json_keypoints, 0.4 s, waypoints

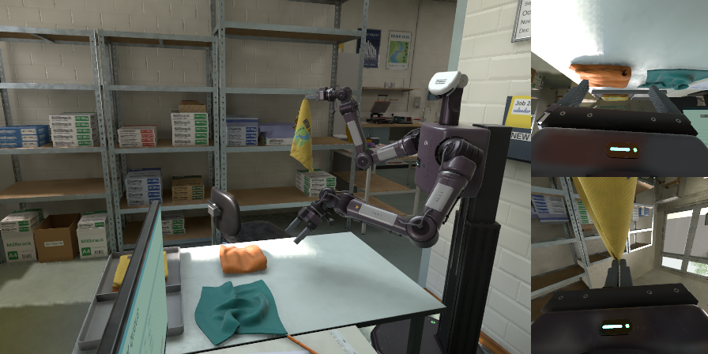R 637 -457 645, 90 -42 -11, 42 91 0, 3. L 649 222 119, 64 29 -71, -35 93 7, 110. Base. Camera 571 1461 662, 15 -96 -24, -99 -16 2
{"right": {"points": [529.0, -406.5, 657.5, 632.2, -467.5, 644.7, 641.8, -446.9, 644.7]}, "left": {"points": [572.0, 186.8, 203.6, 626.4, 282.4, 122.9, 671.9, 160.9, 114.4]}, "base": [0.0, 0.0, 0.000]}

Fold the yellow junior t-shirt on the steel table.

{"right": {"points": [529.0, -406.8, 657.3, 632.4, -467.4, 644.7, 641.6, -447.7, 644.7]}, "left": {"points": [572.2, 186.7, 203.6, 626.5, 282.3, 122.8, 672.1, 160.9, 114.3]}, "base": [0.0, 0.1, 0.006]}
